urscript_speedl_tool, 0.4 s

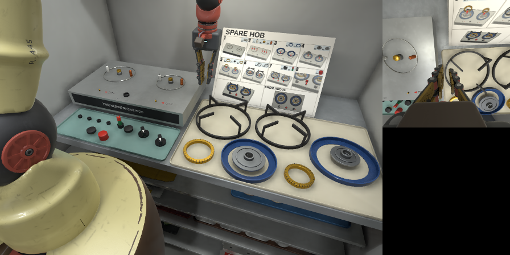R 47 426 774, -1 100 1, 95 2 -32, 15. Base. Camera 1381, -1 66 75, 100 1 0

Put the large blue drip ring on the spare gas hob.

speedl(in_tool([-0.101, 0.271, 0.029, 0.00, 0.00, -0.06]), a=5)
rq_move(226)
set_base([0.000, 0.000, 0.000])
